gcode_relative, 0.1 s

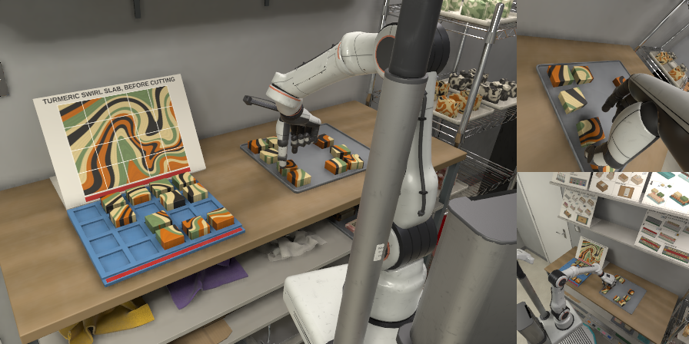R 593 13 62, 0 0 -100, 74 -68 0, 53, tips 21 16 177, 21 117 178, 9 62 105, -14 57 94, -30 55 85. Base. Camera -507 507 724, 80 -29 -52, -32 -95 4

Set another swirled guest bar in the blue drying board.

G91 G1 X-0.6 Y1.0 Z-4.2 A0.0 B0.0 C0.0 S52.9
